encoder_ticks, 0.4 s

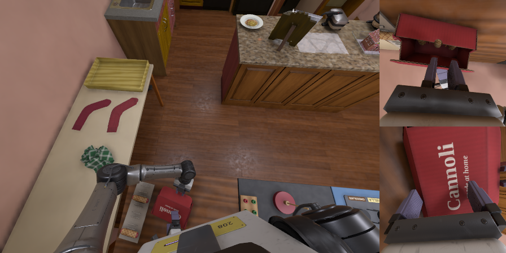R joints -19 -5 -88 71 -64 -81 40, 17 139 959, 70 2 -72, 64 -47 61, 94. L joints 42 13 -110 95 74 -91 -121, 151 55 1002, -53 38 -75, -59 -81 0, 24. Torso joints 763. Base. Camera 214 -15 1806, 35 -10 -93, -26 -96 0
1835,1994,1043,2859,1316,1125,2499,94,2527,2193,794,3135,2888,1007,673,24,763,0,0,2048

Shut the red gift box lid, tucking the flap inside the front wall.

1839,2000,1050,2866,1326,1131,2492,94,2489,2225,750,3155,2767,1087,699,24,762,0,0,2048
